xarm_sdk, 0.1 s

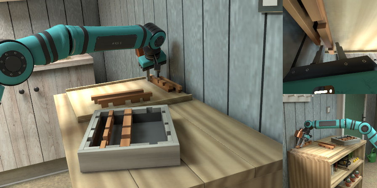R 1002 435 41, 17 49 -85, -98 3 -18, 36. Camera 514 -702 348, 34 89 -30, 92 -37 -8
arm.set_servo_cartesian([1001.6, 435.2, 40.6, -168.3, 29.4, -85.8])
arm.set_gripper_position(278)

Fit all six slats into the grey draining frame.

arm.set_servo_cartesian([1001.6, 435.3, 36.5, -168.4, 29.3, -85.8])
